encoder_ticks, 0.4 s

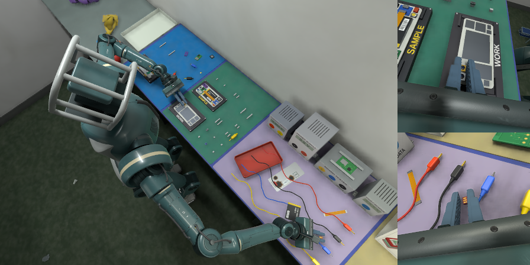R joints 37 74 -58 64 -151 25 70, 519 -707 17, 65 -51 -57, -62 -79 0, 13. L joints 21 77 -58 128 -75 28 -61, 308 146 30, 16 -80 -57, -98 -20 0, 10. Torso joints 411. Base. Camera 199 -543 1110, 8 41 -91, 88 -45 -12
2468,2884,1384,2777,325,2327,2849,13,2292,2921,1385,3506,1199,2364,1356,10,411,0,0,2048

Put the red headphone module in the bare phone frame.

2468,2885,1384,2778,326,2328,2848,7,2292,2921,1385,3507,1199,2364,1356,25,411,0,0,2048
